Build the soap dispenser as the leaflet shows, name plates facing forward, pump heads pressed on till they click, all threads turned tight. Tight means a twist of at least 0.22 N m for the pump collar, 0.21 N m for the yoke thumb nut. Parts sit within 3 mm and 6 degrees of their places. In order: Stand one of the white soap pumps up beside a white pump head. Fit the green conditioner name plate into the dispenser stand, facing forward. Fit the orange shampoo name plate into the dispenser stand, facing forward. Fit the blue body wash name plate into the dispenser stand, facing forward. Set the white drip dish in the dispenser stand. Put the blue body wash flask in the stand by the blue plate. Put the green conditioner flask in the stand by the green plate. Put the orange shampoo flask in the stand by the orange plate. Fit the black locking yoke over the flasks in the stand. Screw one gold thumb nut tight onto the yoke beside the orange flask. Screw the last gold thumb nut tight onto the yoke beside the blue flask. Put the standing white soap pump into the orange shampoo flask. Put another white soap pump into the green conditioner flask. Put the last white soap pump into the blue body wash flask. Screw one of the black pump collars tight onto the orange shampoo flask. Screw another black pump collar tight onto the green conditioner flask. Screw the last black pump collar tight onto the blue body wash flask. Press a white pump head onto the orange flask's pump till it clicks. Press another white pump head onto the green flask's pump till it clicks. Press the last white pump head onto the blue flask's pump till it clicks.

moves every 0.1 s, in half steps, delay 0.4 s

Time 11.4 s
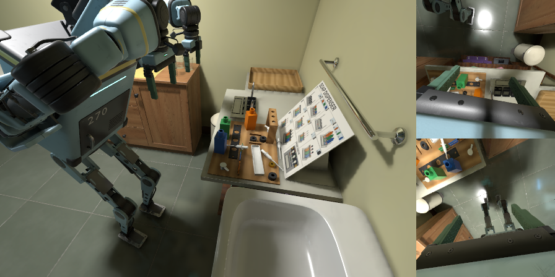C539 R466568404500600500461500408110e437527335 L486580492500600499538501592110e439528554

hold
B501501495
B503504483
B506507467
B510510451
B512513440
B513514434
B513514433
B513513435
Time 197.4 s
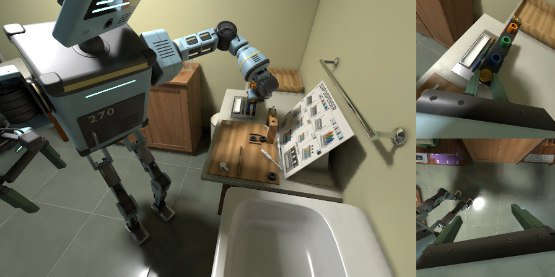C539 R408587321515599501505500400110e330557301 L565626491492571570599499513025e524548501

L503506503500496500500
L501506501500496500500
L503506503
L503506506
hold
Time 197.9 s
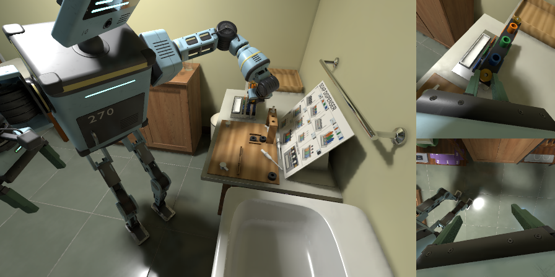C539 R408587321515599501505500400110e330557301 L565626491490571570599500514025e525548500

L504506507
L507506507
L509506508
hold
L506506506500498500500
L502508504
L500508503500498500500
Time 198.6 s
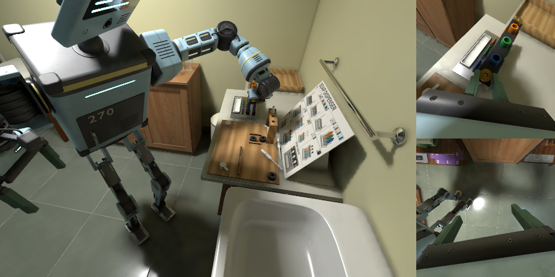C539 R408587320515599501505500400110e330557301 L565626491489571570599500515025e525548500

L499506501499496501500
L496504502499494501500
L494500500500494500500
L497502500500496500500
L497504500499496501500
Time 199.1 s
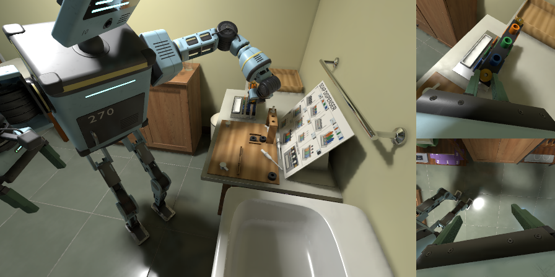C539 R408587321515599501505500400110e330557301 L565626491487571570598501518025e525548499

hold
L491504497
L490506499
L492506500
L493506502500498503500
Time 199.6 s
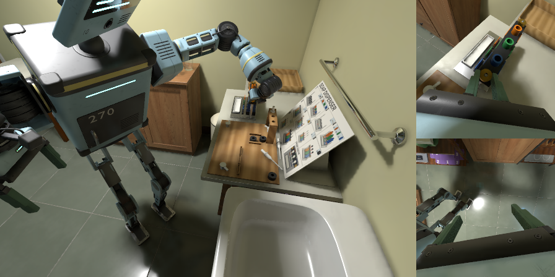C539 R408587321515599501505500400110e330557301 L565626491484571569598501522025e525548499

L497504503501498501500
L497504503501500501500
hold
L494502503
L496498504
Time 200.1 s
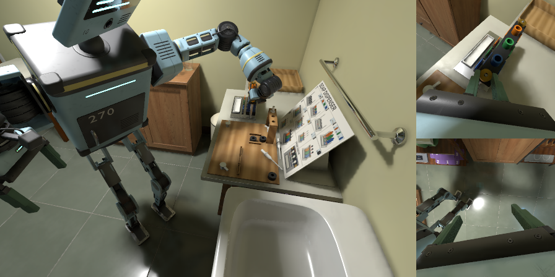C539 R408587321515599501505500400110e330557301 L565626491484570570598500521025e526548498

hold
L497502503
L497506503
L497506503
L497508503
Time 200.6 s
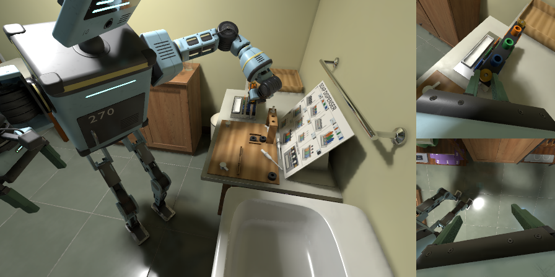C539 R408587321515599501505500400110e330557301 L565626491485570570598500521025e525548499

hold
L499506501
L500506503
L501506501
L501506499
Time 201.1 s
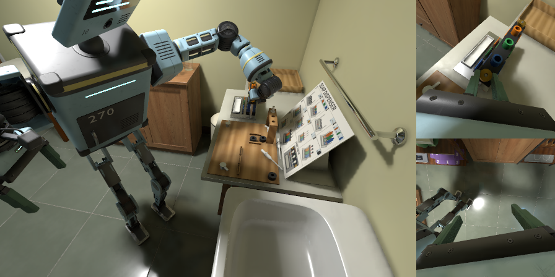C539 R408587321515599501505500400110e330557301 L565626491485570570598500521026e526548498

L503506497
L504506496
L504506496
L504506493
L504504490
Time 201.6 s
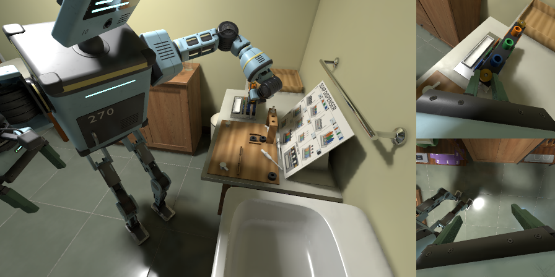C539 R408587321515599501505500400110e330557301 L565626491484569570598501521025e526548497

L503504489
hold
L501504490497498500500
L503504494
L501502496496498499500
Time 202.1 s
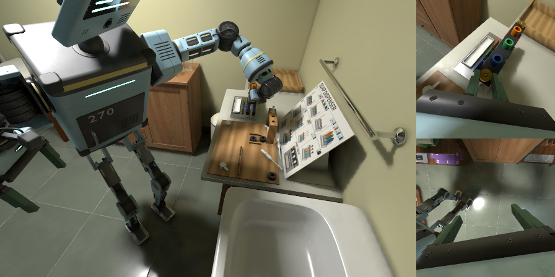C539 R408586321515599501505500400110e330557301 L565626491484569571598501522026e526548496

L501502499
L501504499
hold
hold
L500506500
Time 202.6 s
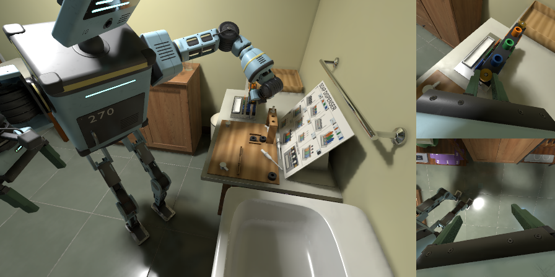C539 R408587321515599501505500400110e330557301 L565626491483569570597501523025e526548496

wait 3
L499504501
L497506500
L496506499
hold
L494506500
L492504500
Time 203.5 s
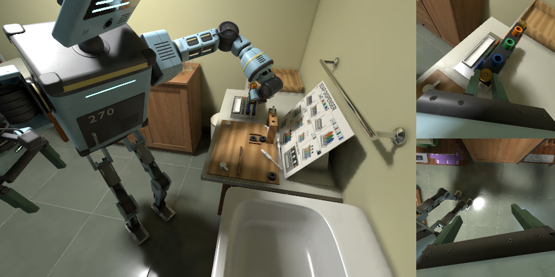C539 R408587321515599501505500400110e330557301 L565626491483569570597500523025e526548497

L490504499
L487504499
L490502502499500501500
L493500502
L497498503499502504500
L501500501500504503500
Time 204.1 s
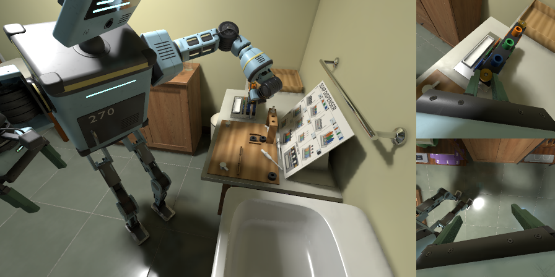C539 R408587321515599501505500400110e330557301 L565626491484570570597499522025e526548498

L501502501
L501504501
L500506503
L500508503499498501500
L499506501499496501500
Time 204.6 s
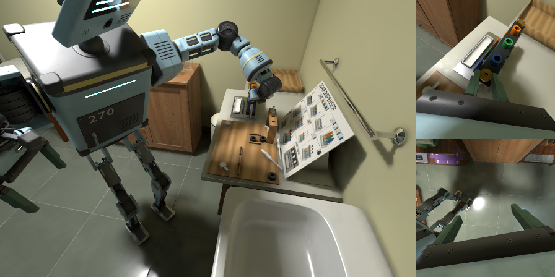C539 R408587321515599501505500400110e330557301 L565626491486570570598500520025e526548498

hold
L499506501499496499500
hold
L499506501499498501500
hold
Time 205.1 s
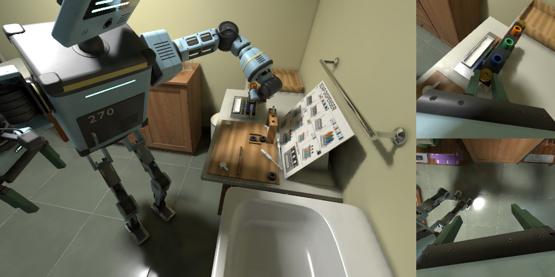C539 R408587321515599501505500400110e330557301 L565626491484569570598501522025e526548497

L499506504
L497506506
L496504507
L496506507
L497506511
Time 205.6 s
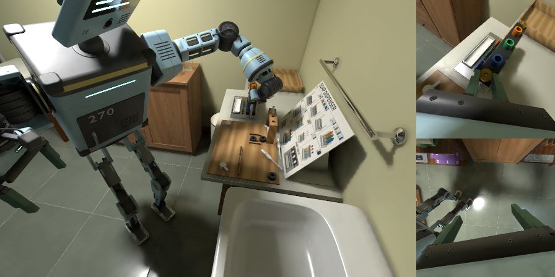C539 R408587321515599501505500400110e330557301 L565626491483569570597501523025e526548497

L496506513
L496506516
L498506514
L499506513
L500506508
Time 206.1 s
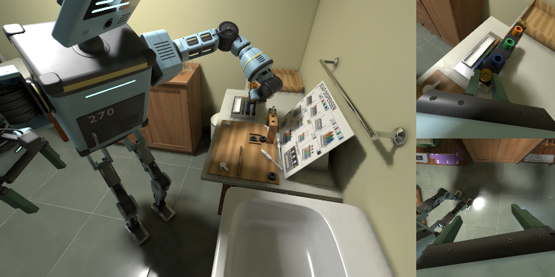C539 R408587320515599501505500400110e330557301 L565626491483570569597501523025e526548498

L500502506
L500500503
L500502500
L499504499
hold
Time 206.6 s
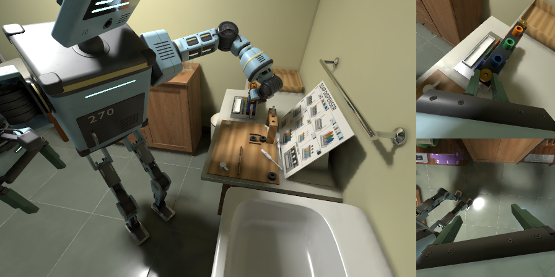C539 R408587320515599501505500400110e330557301 L565626491483570569597501523025e526548498

L501506499
hold
hold
L500504500
L501506501
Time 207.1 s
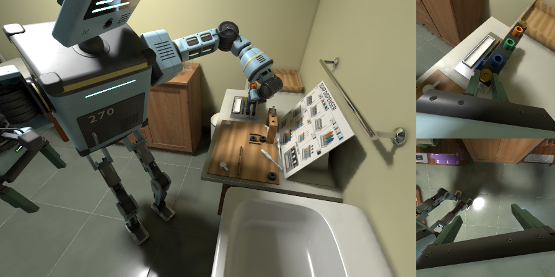C539 R408586321515599501505500400110e330557301 L565626491483569570597501523025e526548497

L503506500
L504504501
hold
L507506501
L508506500
L511506500
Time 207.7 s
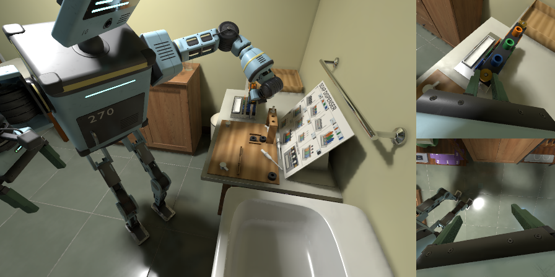C539 R408587321515599501505500400110e330557301 L565626491482569570597501523025e526548496

L513506501
L514504500
L511502500
L506498500
L500498500
L499500499
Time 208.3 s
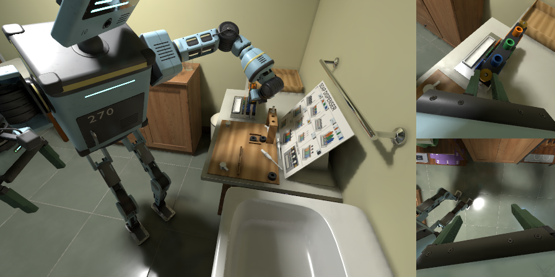C539 R408587321515599501505500400110e330557301 L565626491481569570597502524026e527548495

L497504500
L497506500
L500506500
hold
hold
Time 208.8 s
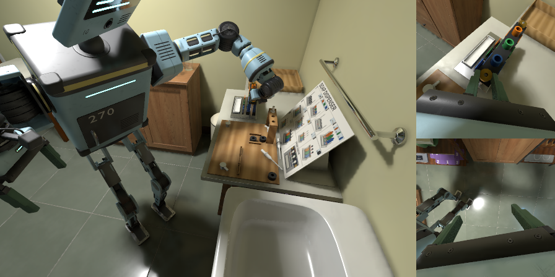C539 R408586321515599501505500400110e330557301 L565626491482570570597501523025e526548497

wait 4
L501504499
L503506497
L501506496
hold
L501504493
L501504490
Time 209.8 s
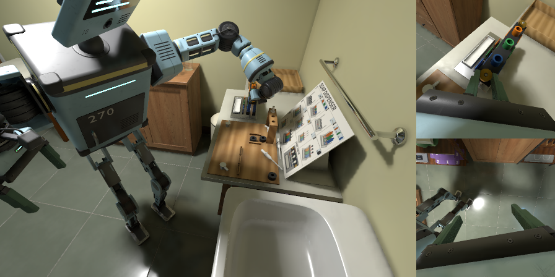C539 R408587321515599501505500400110e330557301 L565626491483569570597501523025e526548496

hold
L501504490
hold
hold
L501500499500500500500
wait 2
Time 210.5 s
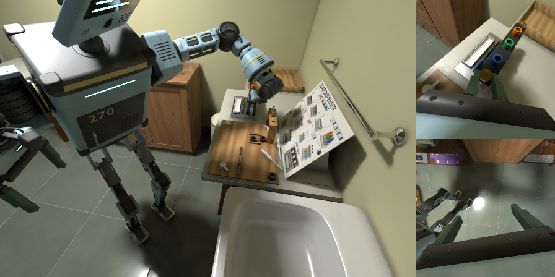C539 R408586321515599501505500400110e330557301 L565626491483569571597501523026e527548495

hold
L500500500500500500500
hold
hold
hold
L500500500500500500515
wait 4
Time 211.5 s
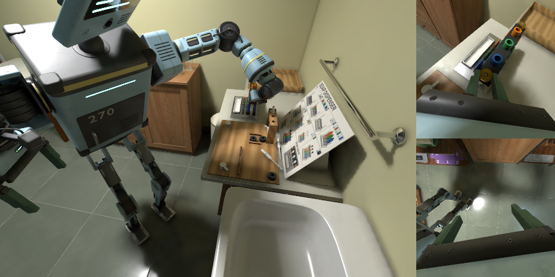C539 R408586321515599501505500400110e330557301 L565626491482568571597501523025e527548495

L501500496496500499500
L501500490493498496500
L500500494483488486500
L499498501473474477500
L499498504465466470500
L500500506462462464500
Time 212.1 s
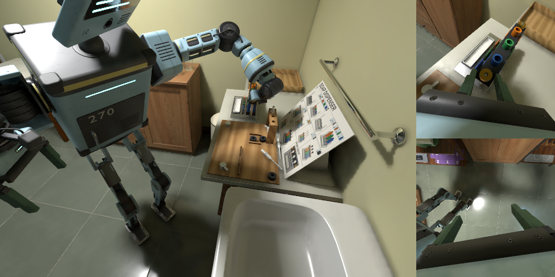C539 R408587321515599501505500400110e330557301 L566626491483570570597500524040e526548496

L500502503458458466500
L500500500455454469500e433638579
L501498501454450473500
L500496508456450477500e440602534
L502498504464460482500
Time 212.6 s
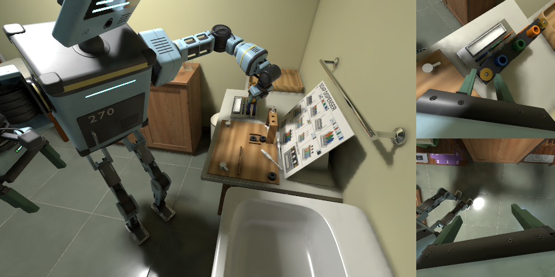C539 R408587321515599501505500400110e330557301 L565626491488590542585487551040e514563520

L500500503477474489500e471526516
L501498499489488495500
hold
hold
hold
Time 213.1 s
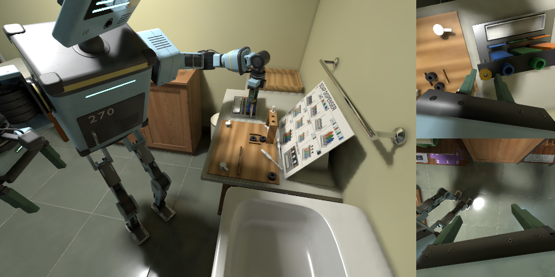C539 R408587321515599501505500400110e330557301 L565626491500600502554499584040e500587529

hold
L499502501500456503500
L499506501500412503500
L499508501499396501500
L499508501500396500495e499494504
L497506500500396500500e499486507
